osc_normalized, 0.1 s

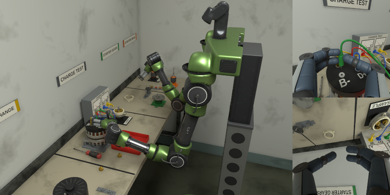R 582 -390 257, 56 -5 -82, 11 99 1, 21, tips 0 -19 129, 12 19 131, -12 18 130. L 669 144 209, 94 -34 1, -34 -93 -12, 5, tips 0 12 128, 12 -10 130, -12 -11 131. Base. Camera -63 1236 964, 32 -84 -44, -94 -35 -2

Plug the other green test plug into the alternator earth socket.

[0.000, 0.000, 0.000, 0.000, 0.000, 0.000, 0.67, 0.000, 0.000, 0.000, 0.000, 0.000, 0.000, 0.000, 0.000, 0.000, 0.000, 0.000, -0.008, 0.000, 0.000, 0.000, 1.00, 0.000, 0.000, 0.000, 0.000, 0.000, 0.000, 0.000, 0.000, 0.000, 0.000, 0.000, 0.000]
